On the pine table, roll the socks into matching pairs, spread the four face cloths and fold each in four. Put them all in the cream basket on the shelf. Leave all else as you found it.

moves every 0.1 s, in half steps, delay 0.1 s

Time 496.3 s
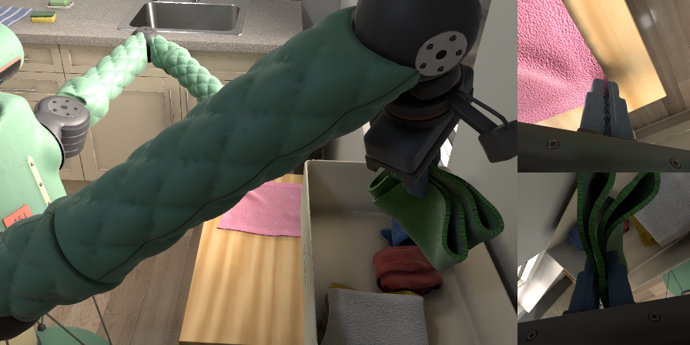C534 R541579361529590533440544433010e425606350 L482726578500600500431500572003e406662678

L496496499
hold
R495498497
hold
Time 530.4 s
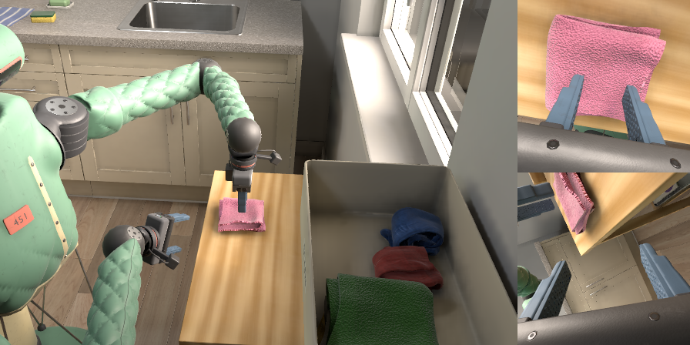C534 R454718503546547575476588459074e432685337 L492720533500600500494500400042e456678653

L499530504
L498522501
L498514500
L498510500
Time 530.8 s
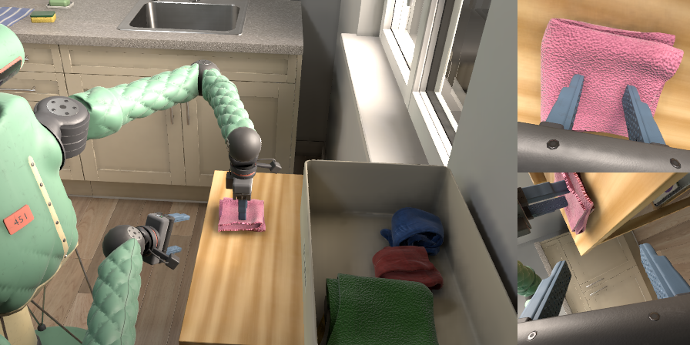C534 R454718503546547575476588459074e432685337 L492727534500600500494500400042e455680654

L498506500
hold
hold
R497498503502500500500e497520503 L488502499501502502500
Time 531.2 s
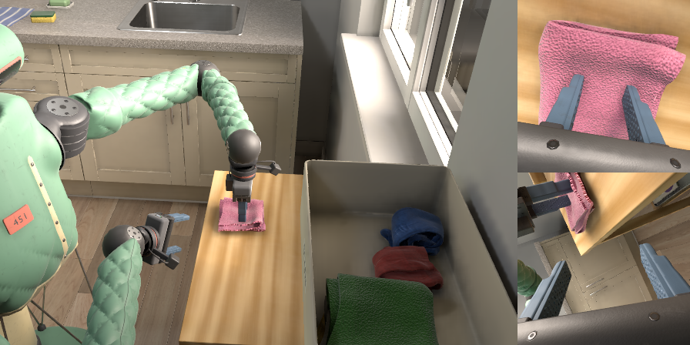C534 R454718503546547575476588459074e432685337 L492728534500600500494500400042e455681654

R497500505502502500500e497536505 L478502499501506502500
R496502509e499546506 L469502499500508502500
R495500511502502499500e499548512 L463502501500508502500
R493500513e499548514 L459502500500508502500
